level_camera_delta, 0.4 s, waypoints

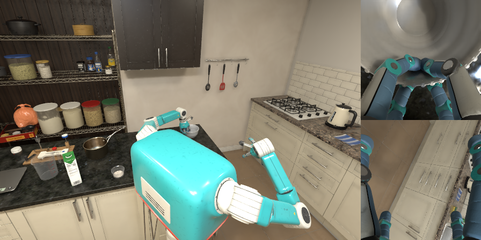R 421 593 830, 25 61 75, 89 -45 7, 126, tips 0 -73 123, 72 0 123, 0 72 123, -72 0 123. L 61 802 1371, 22 97 14, 97 -20 -16, 2, tips 0 7 122, 7 0 122, 0 -9 123, -8 0 123. Base. Camera 886, 1 44 90, 100 -1 0

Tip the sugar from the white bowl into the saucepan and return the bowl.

R500500500500500500500 L500503499500500500498t499476482i468497471m498539455r536498465 B499500501
